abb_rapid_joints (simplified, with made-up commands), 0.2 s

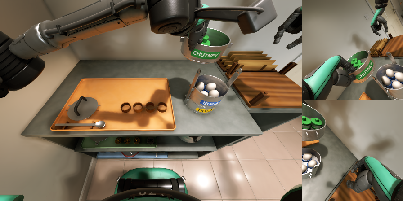R joints 145 80 -112 87 101 -76 -7, 524 -453 1097, -1 0 -100, 97 26 -1, 15, tips 15 26 125, 15 68 126, 6 43 74, -10 40 66, -22 39 60. L joints 102 21 -73 116 42 -75 64, 480 -131 1103, 40 -25 -88, -74 48 -47, 0, tips 13 -43 124, 24 -51 125, 7 -55 126, -10 -43 56, -22 -42 51. Torso joints 203. Base. Head 0 42. Camera 158 0 1243, 62 0 -79, 0 -100 0
T_ROB_R: MoveAbsJ [144.5,79.6,-111.7,87.2,101.3,-76.1,-7.4], v10, fine, tool0;
T_ROB_R: g_MoveTo 14.9;
T_ROB_R: Set_thumb [14.8,25.8,124.7];
T_ROB_R: Set_index [15.3,67.9,125.8];
T_ROB_R: Set_middle [6.5,43.4,74.0];
T_ROB_R: Set_ring [-10.0,39.8,66.1];
T_ROB_R: Set_little [-21.7,39.1,59.5];
T_ROB_L: MoveAbsJ [101.9,20.6,-72.7,116.2,41.7,-74.6,64.3], v10, fine, tool0;
T_ROB_L: g_MoveTo 0.0;
T_ROB_L: Set_thumb [12.5,-42.6,123.6];
T_ROB_L: Set_index [23.7,-50.7,125.1];
T_ROB_L: Set_middle [6.5,-55.3,125.7];
T_ROB_L: Set_ring [-10.3,-42.7,55.8];
T_ROB_L: Set_little [-22.0,-41.7,50.8];
Set_torso [203.0];
Set_base [0.0,0.0,0.0];
Set_head [0.0,41.9];

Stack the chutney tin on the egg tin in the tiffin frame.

T_ROB_R: MoveAbsJ [144.5,79.7,-111.8,87.3,101.3,-76.0,-7.4], v10, fine, tool0;
T_ROB_R: g_MoveTo 14.5;
T_ROB_R: Set_thumb [14.7,26.5,124.2];
T_ROB_R: Set_index [15.2,67.7,125.8];
T_ROB_R: Set_middle [6.4,43.5,74.1];
T_ROB_R: Set_ring [-10.2,40.2,65.8];
T_ROB_R: Set_little [-21.2,39.2,59.1];
T_ROB_L: MoveAbsJ [103.6,10.2,-74.2,111.2,38.1,-78.8,68.8], v300, fine, tool0;
T_ROB_L: Set_thumb [27.2,-93.6,83.6];
T_ROB_L: Set_index [15.6,-23.8,109.0];
T_ROB_L: Set_middle [3.5,-24.4,102.7];
T_ROB_L: Set_ring [-10.7,-43.1,55.8];
T_ROB_L: Set_little [-21.6,-41.7,50.8];
Set_base [0.2,0.0,0.0];
